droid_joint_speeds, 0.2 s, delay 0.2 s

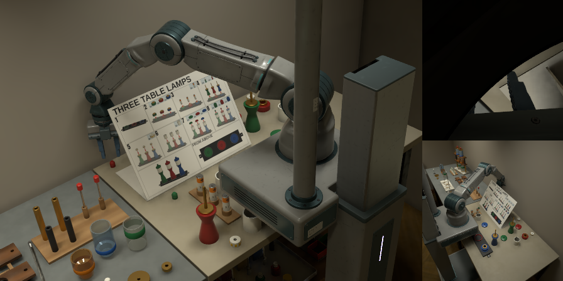R joints -29 69 -3 63 8 50 53, 631 307 832, -5 4 -100, -52 -85 -1, 37. Torso joints 607. Base. Camera -784 909 1899, 67 -47 -57, -62 -78 -7

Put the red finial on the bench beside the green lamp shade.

[-0.01, 0.12, 0.00, -0.07, 0.00, -0.05, 0.00, 0.66, 0.000, 0.000, 0.000, 0.00]
